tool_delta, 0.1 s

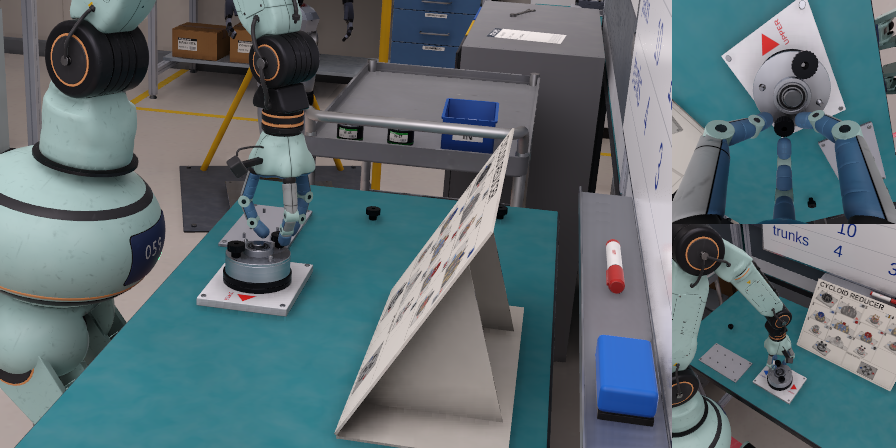R -55 571 1522, 0 100 0, -32 0 95, 30, tips 0 -23 147, 20 12 146, -20 12 147. Base. Camera 656, 2 34 94, 100 -5 0

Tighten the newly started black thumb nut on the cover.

R500500503500500466491t500505500i496498500m504497500 B500500500
